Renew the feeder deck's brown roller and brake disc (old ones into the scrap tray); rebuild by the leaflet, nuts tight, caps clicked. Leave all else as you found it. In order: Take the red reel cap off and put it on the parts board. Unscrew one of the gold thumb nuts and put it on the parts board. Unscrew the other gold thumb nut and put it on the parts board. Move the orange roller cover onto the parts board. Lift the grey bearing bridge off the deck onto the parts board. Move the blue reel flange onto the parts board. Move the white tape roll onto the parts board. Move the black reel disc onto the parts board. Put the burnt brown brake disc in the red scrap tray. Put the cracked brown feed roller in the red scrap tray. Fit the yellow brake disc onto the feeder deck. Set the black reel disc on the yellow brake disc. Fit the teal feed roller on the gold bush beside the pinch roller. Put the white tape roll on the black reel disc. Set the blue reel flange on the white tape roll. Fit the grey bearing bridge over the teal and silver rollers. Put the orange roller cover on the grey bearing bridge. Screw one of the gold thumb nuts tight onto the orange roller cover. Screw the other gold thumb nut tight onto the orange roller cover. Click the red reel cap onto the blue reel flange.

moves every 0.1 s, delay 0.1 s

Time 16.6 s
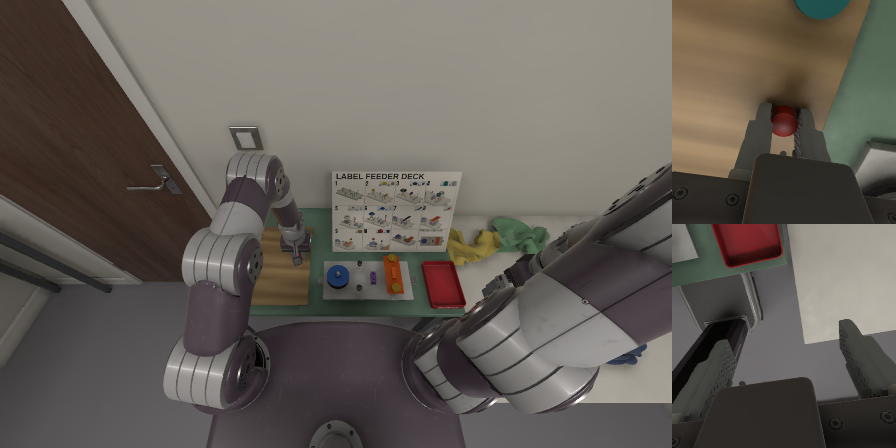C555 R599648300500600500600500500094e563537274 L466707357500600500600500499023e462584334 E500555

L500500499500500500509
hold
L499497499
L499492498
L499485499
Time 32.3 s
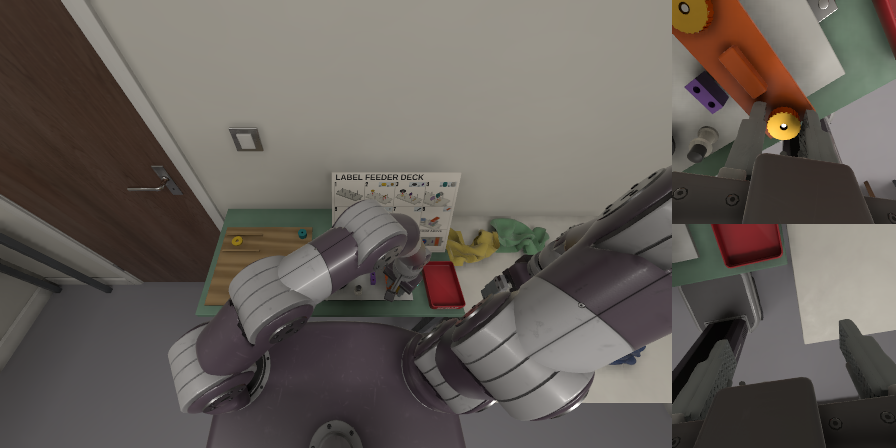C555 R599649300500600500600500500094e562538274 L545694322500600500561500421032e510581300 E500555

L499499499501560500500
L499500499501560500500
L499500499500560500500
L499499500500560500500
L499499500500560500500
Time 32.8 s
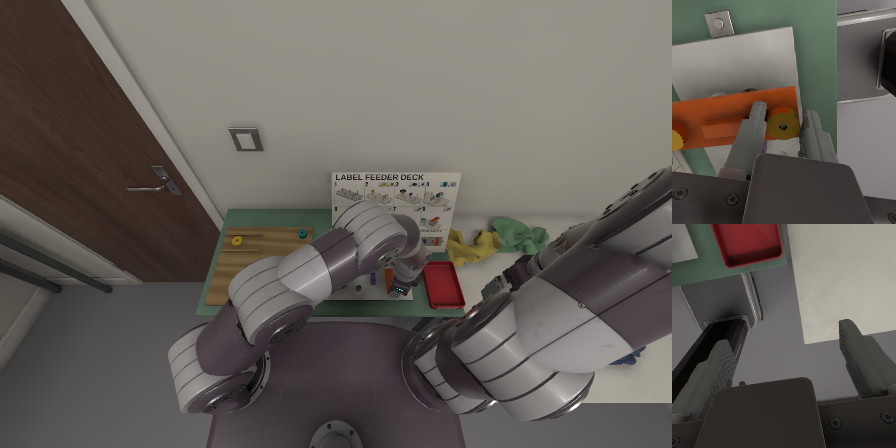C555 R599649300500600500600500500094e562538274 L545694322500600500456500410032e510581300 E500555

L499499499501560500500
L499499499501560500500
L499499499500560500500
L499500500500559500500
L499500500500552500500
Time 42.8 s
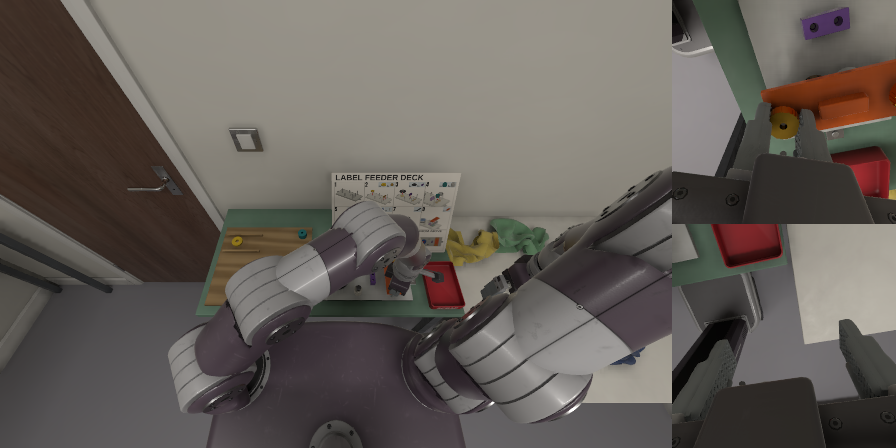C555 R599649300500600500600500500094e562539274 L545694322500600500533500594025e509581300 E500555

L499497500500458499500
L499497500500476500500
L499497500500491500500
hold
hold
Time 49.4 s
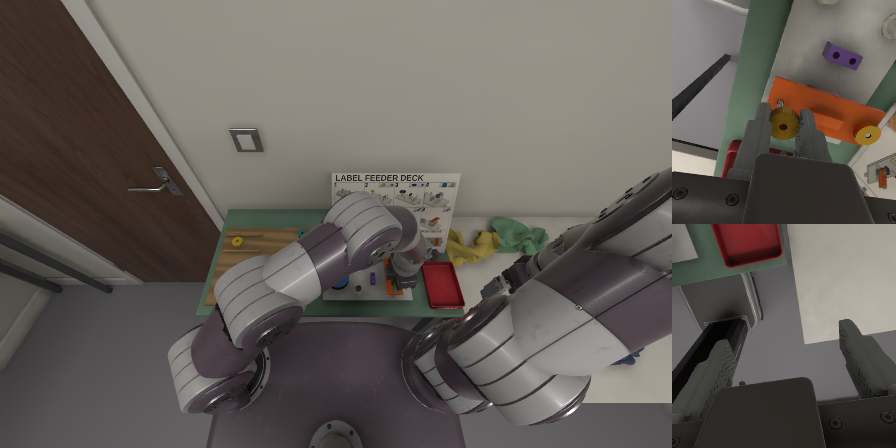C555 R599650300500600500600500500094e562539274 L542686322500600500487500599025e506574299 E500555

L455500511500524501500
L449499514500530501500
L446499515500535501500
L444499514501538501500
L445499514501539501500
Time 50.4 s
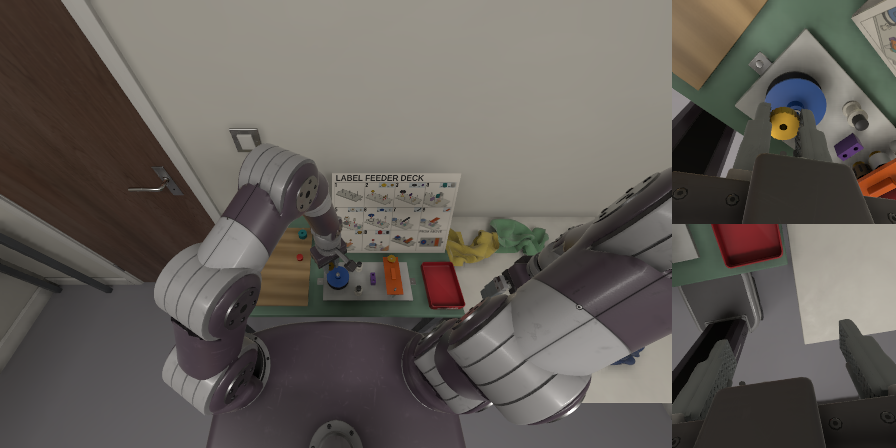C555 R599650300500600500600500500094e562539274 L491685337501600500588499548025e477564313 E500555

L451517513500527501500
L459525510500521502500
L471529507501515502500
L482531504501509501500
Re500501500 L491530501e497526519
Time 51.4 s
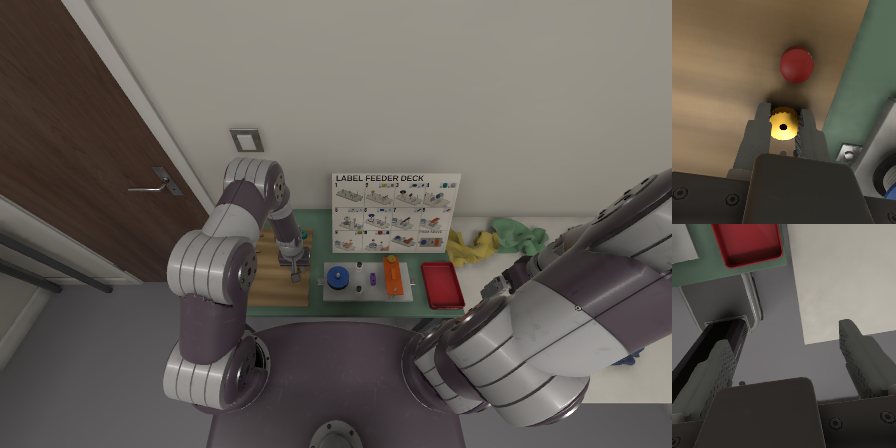C555 R599650300500600500600500500094e562540273 L466708344500600500600500499024e463583329 E500555

hold
hold
L500501499500500500510
L500501499500500500508
hold
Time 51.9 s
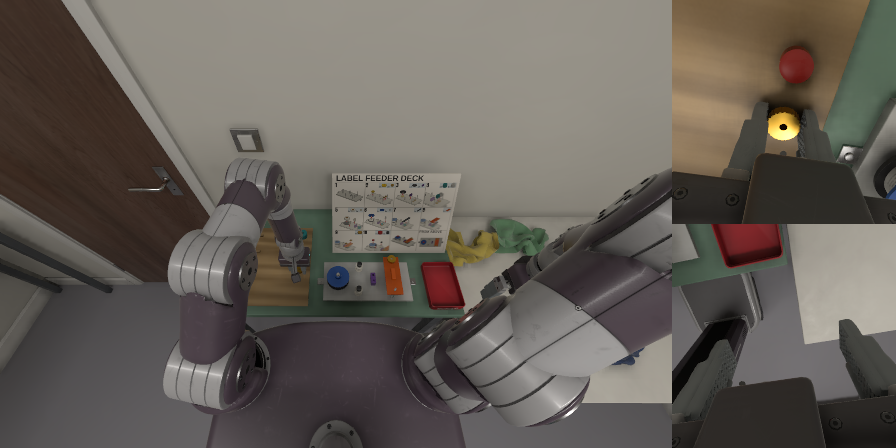C555 R599650300500600500600500500094e562540274 L466709344500600500600500499034e463583329 E500555

hold
L499496499
L499490499
L499480499
L500470499
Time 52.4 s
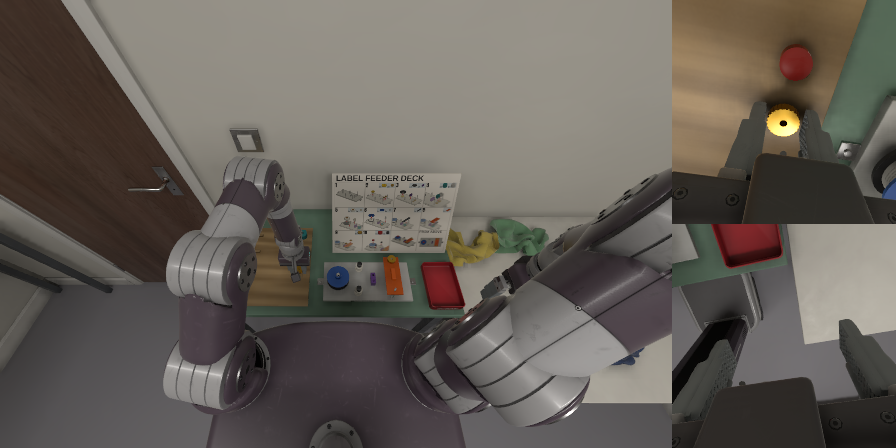C555 R599650300500600500600500500094e562540273 L466707344500600500600500499032e463582329 E500555

L501463499500502500507
L504461499500507500500
L509467500499516500500
L515476500499526500500
L522486501500536500500
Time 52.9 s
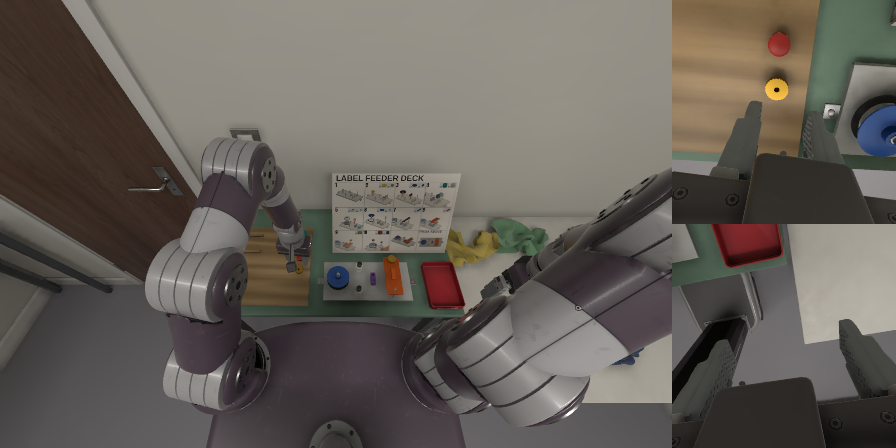C555 R599650300500600500600500500094e562540274 L469688344500600500598500482039e463567321 E500555

L529494501500545500500
L536499501500552500500
L543500502500555500500
L547499502500556500500
L549499501500556500500
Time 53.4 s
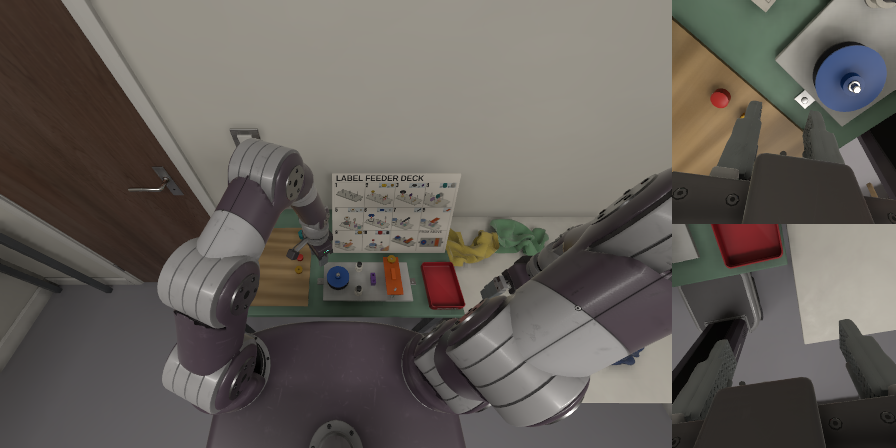C555 R599650300500600500600500500094e562540273 L485686345500600500556500417039e474566318 E500555

L550499501500556500500
L550500502500556500500
L550500502500556499500
L550500502500556499500
L549499502500556499500
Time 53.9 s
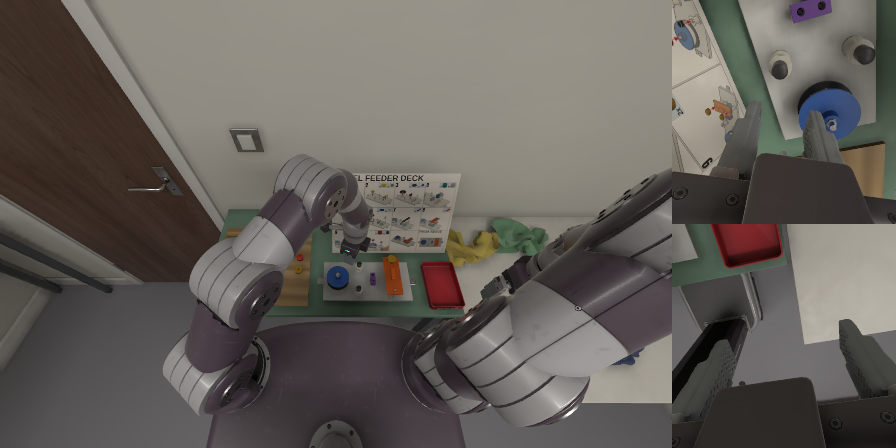C555 R599650300500600500600500500094e562540274 L512686346499600500456499410039e489572315 E500555

L548499502500557499500
L544499501500556499500
L539500501500555499500
L532500501501549499500
L525499501501541499500
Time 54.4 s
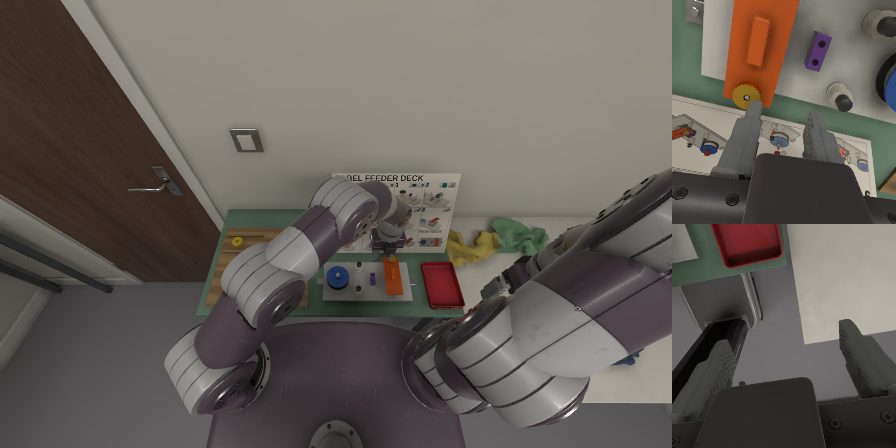C555 R599650300500600500600500500094e562540273 L538686347499600499400499502039e501581312 E500555

L517501501500531499500
L511506500500520499500
L506511500500511499500
L502517500
L499519499
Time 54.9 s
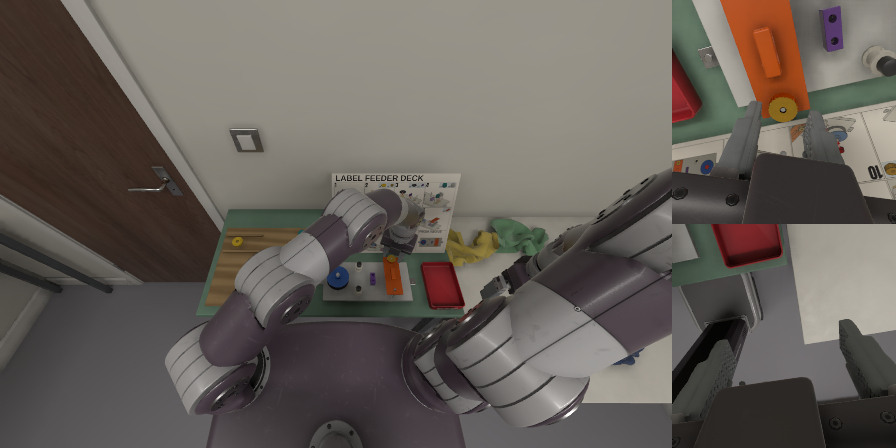C555 R599650300500600500600500500094e562540273 L545690348500600500410500543039e506587312 E500555

L499514499
L499508499
hold
hold
hold
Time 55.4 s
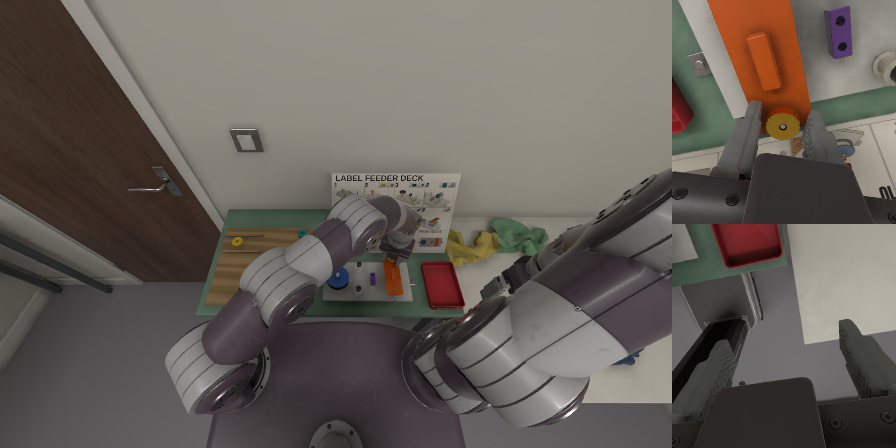C555 R599650300500600500600500500094e562540273 L545696348500600500410500543039e507593313 E500555

hold
L499499499501500500461
hold
L499499499500500500500
hold
L498499499500497500500
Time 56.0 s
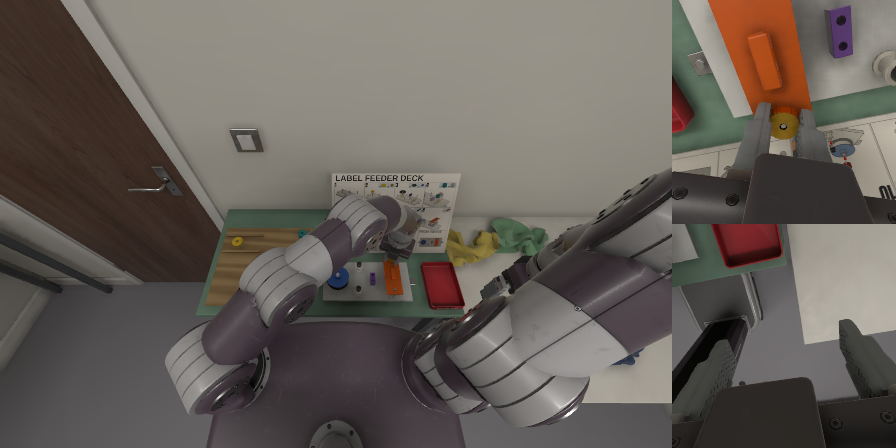C555 R599650300500600500600500500094e562540273 L545696348500600500409500542025e507592313 E500555

L498499499500484500500
L498499499500467500500
L498499499500452500500
L499499499500444500500
L499499499499441499500
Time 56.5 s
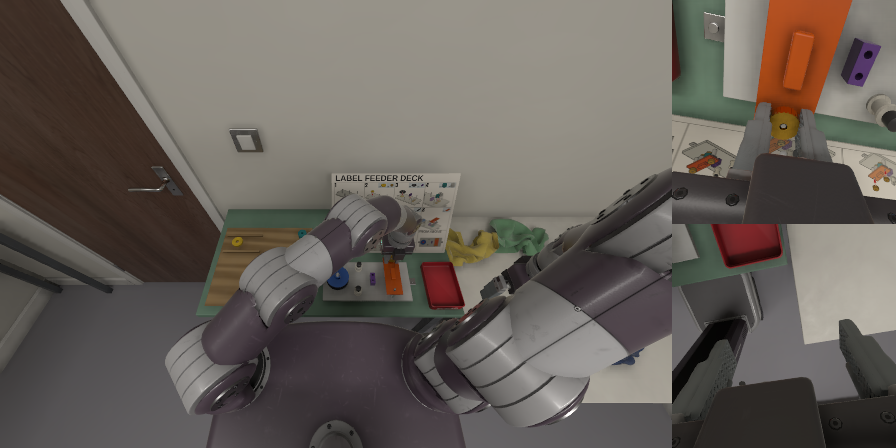C555 R599650300500600500600500500094e561540273 L545696348500600500401500489024e506592313 E500555

L499499499499441499500
L499499499500440499500
L499499499500439500500
L499499499500440499500
L499499499500441499500
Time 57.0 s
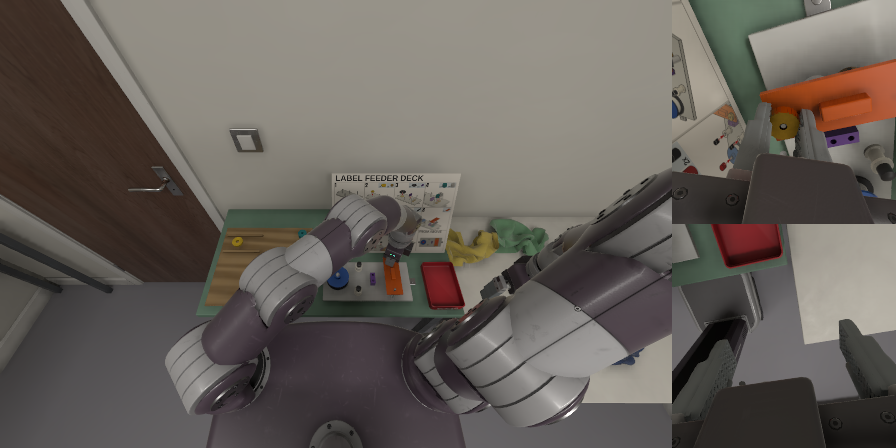C555 R599650300500600500600500500094e562540273 L545696348500600500466500406024e507592313 E500555

L499499500500440499500
L499499500500440499500
L499499500500440499500
L499499500500440499500
L499499500500440499500
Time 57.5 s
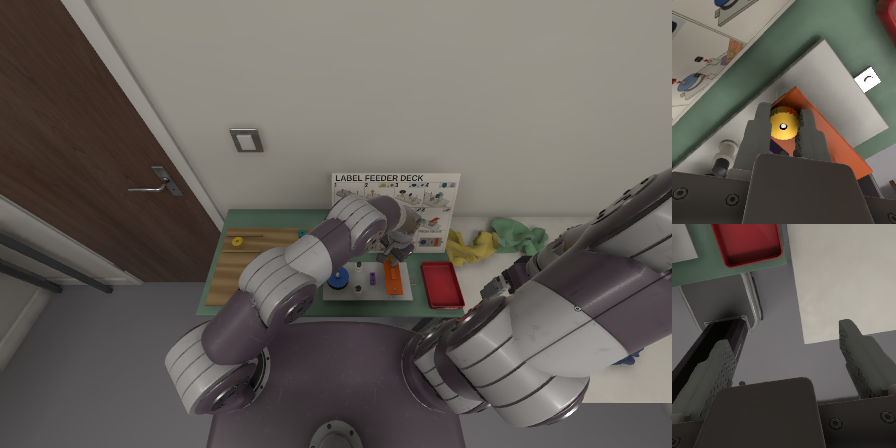C555 R599650300500600500600500500094e562540274 L545695348500600500569500427024e506592313 E500555

L499499500500440499500
L499499500500440499500
L499499500500440499500
L499499500500440499500
L499499500500440499500
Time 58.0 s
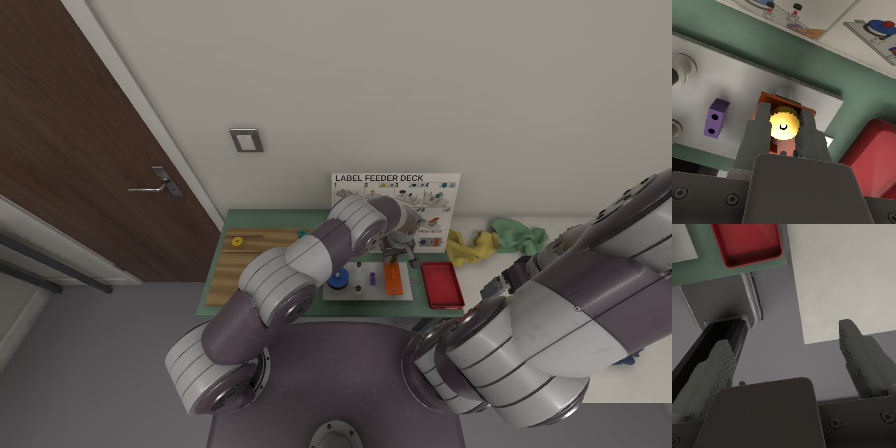C555 R599650300500600500600500500094e561540274 L545695348500600500596500529024e506592313 E500555

L499499500500440499500
L498499500500440499500
L498499500500440499500
L498499500501441499500
L498499500501448499500
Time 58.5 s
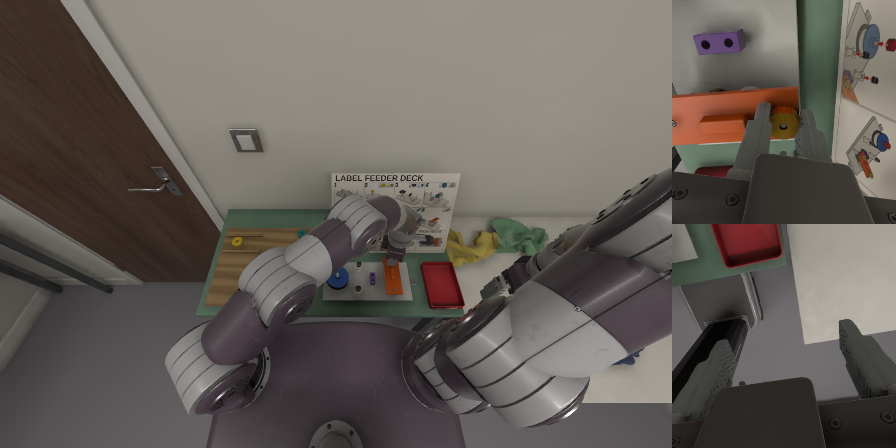C555 R599650300500600500600500500094e561540274 L545695348500600500516500599024e506593313 E500555

L498499500501458500500
L498499500500475500500
hold
hold
L498499500501500500510
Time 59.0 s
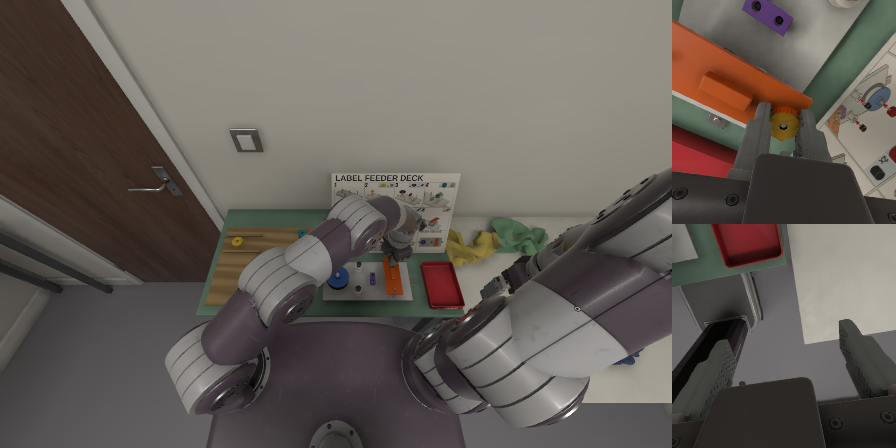C555 R599650300500600500600500500094e561540274 L545695348500600500466500594024e506593313 E500555

L498499500501500500508
hold
L499498499500501500500
L500499498500503500500
L500499499500517500500
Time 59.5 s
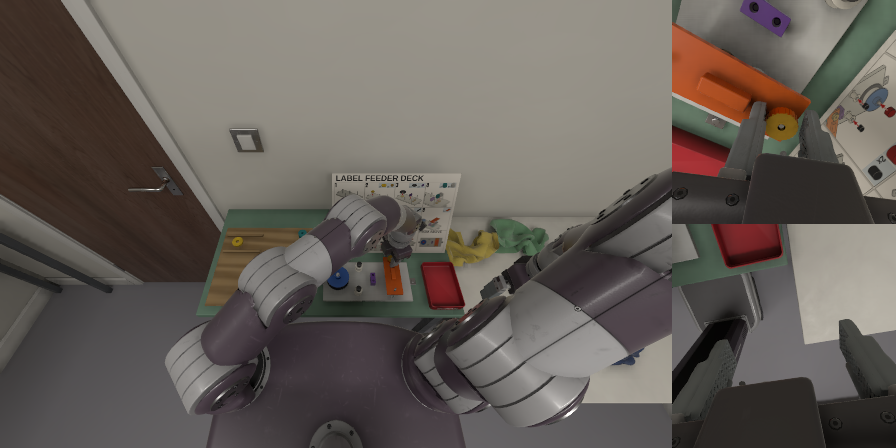C555 R599650300500600500600500500094e562540273 L545695348500600500466500594032e506592313 E500555

L499499499500533500500
L499499499500547500500
L499499499500556500500
L499499499500560500500
L499499499500560500500
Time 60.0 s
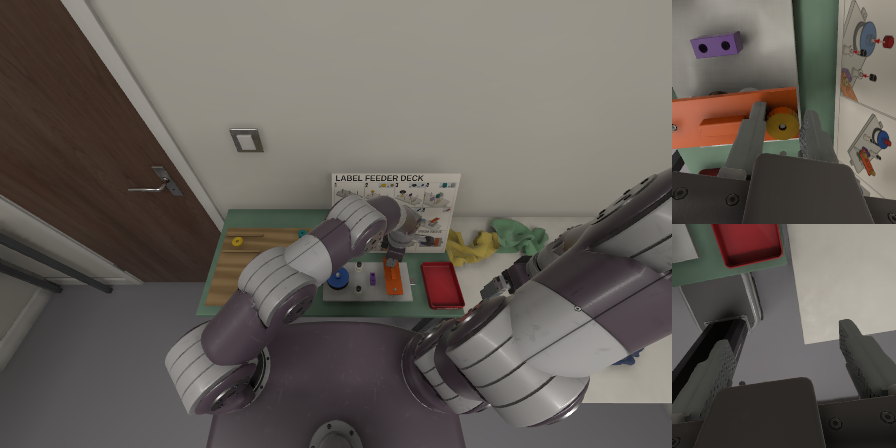C555 R599650300500600500600500500094e562540273 L545695348500600500541500591032e506592313 E500555

L499499499501559500500
L499499499501560500500
L499499499500560500500
L499499499500559501500
L499499499500560501500
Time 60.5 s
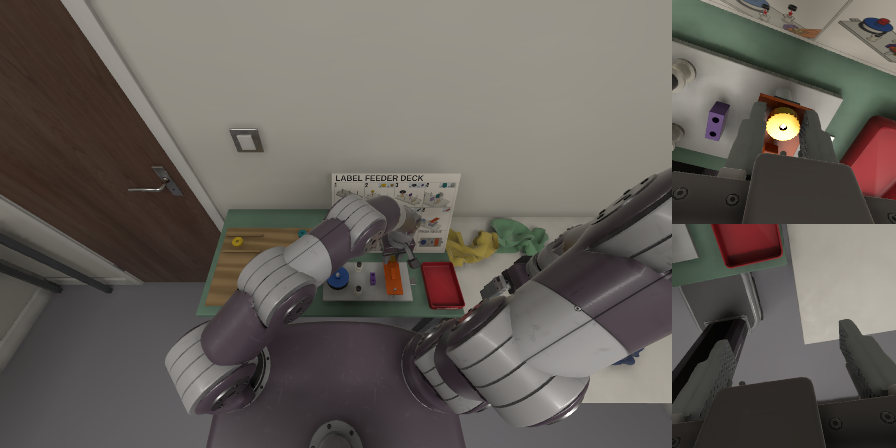C555 R599650300500600500600500500094e562540273 L545695348500600500599500515032e506592313 E500555

L499499499500560500500
L499499499500559500500
L499499499501560500500
L499499499501560500500
L499499499500560500500
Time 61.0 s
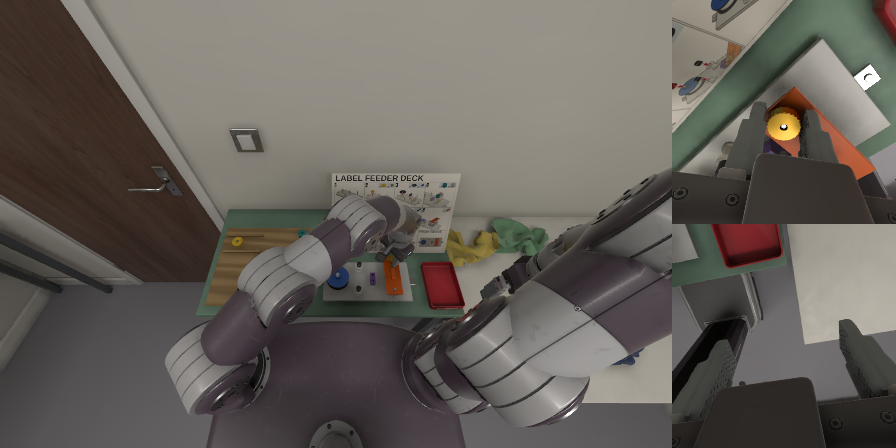C555 R599650300500600500600500500094e562540273 L545695348500600500557500418032e506592313 E500555

L499499499500560501500
L499499499501560500500
L499499499500560500500
L499499499500559500500
L499499500501559500500
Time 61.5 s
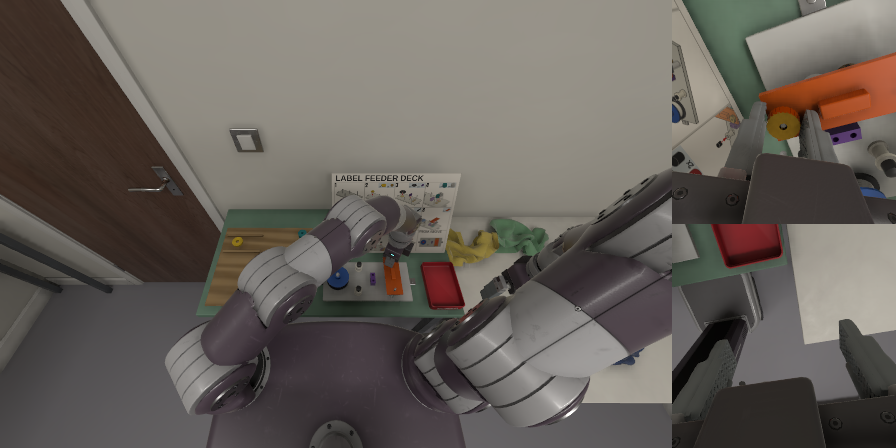C555 R599650300500600500600500500094e562540273 L545695348500600499442499419032e506593313 E500555

L499499500501560500500
L499499499501560500500
L499499499500558500500
L499499499500552500500
L499499499500542500468
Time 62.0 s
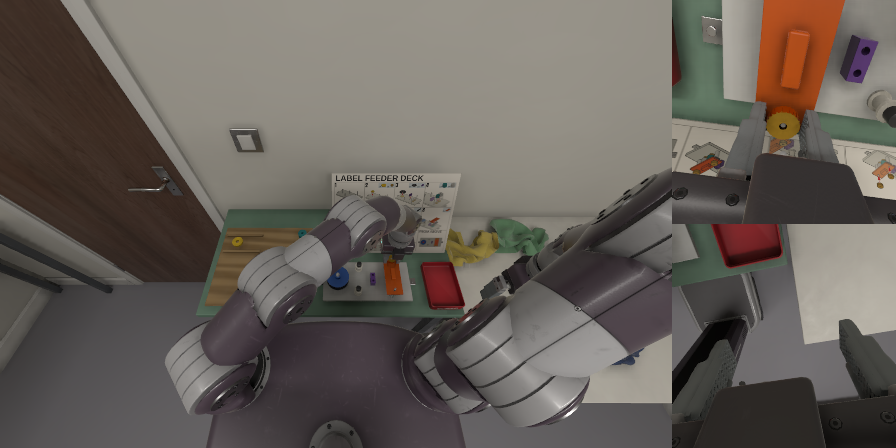C555 R599650300500600500600500500094e562540273 L545695348500600500401500513032e506593313 E500555

L499499499501524500500
L498499499501508500500
hold
L498499499500497500500
L498499499500483500500
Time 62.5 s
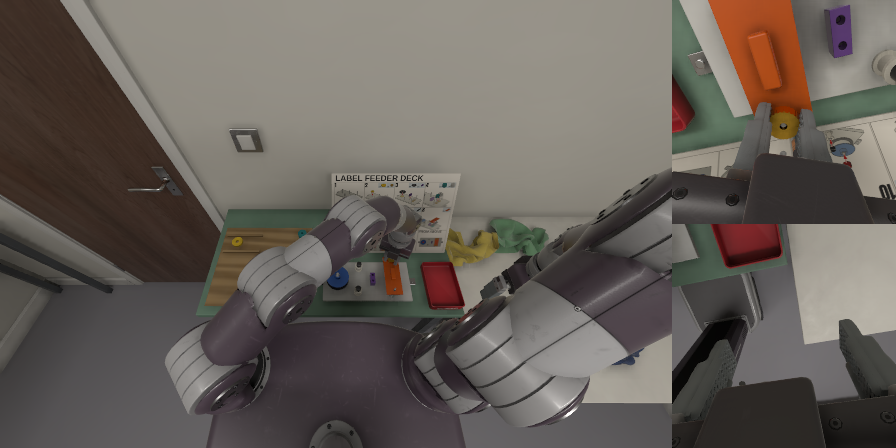C555 R599650300500600500600500500094e561540273 L545695348500600500410500543024e506593313 E500555

L498499499500467500500
L498499499500452500500
L499499499500444500500
L499499499500441499500
L499499499500440499500
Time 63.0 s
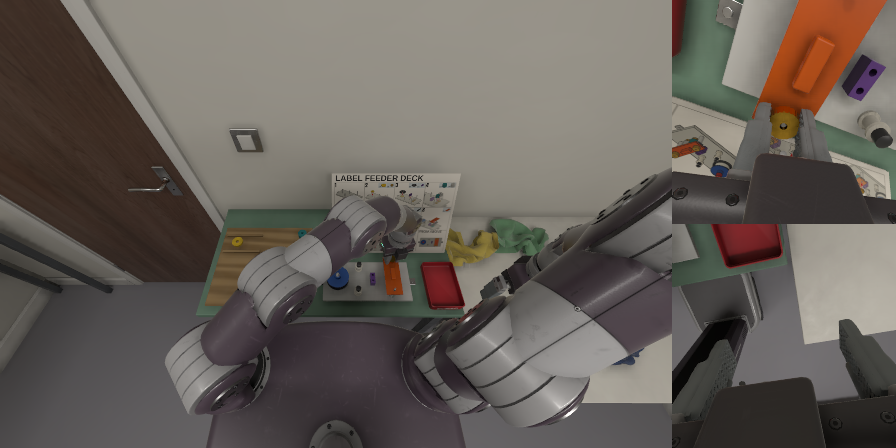C555 R599650300500600500600500500094e562540273 L545695348499600500405500468024e506593313 E500555

L499499499500440499500
L499499499500440499500
L499499499500440499500
L499499499500440499500
L499499499500440499500
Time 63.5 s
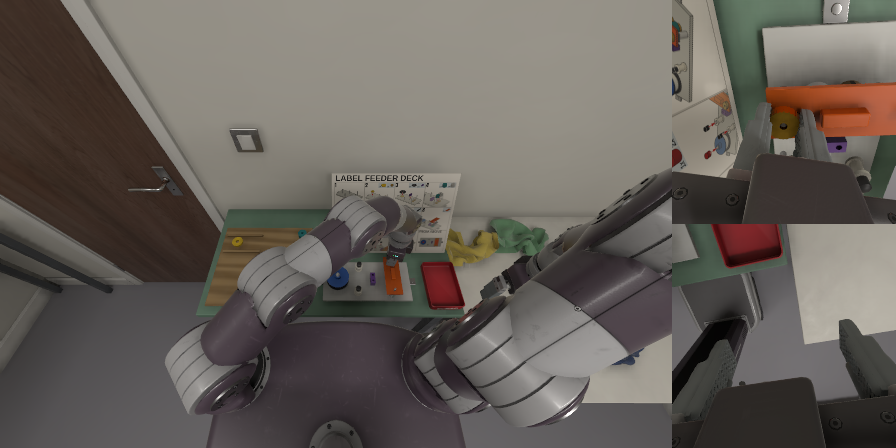C555 R599650300500600500600500500094e562540273 L545695348499600500487500401024e506593313 E500555

L500499500500440499500
L500499500500440499500
L500499500500440499500
L499499500501440499500
L499499500501440499500
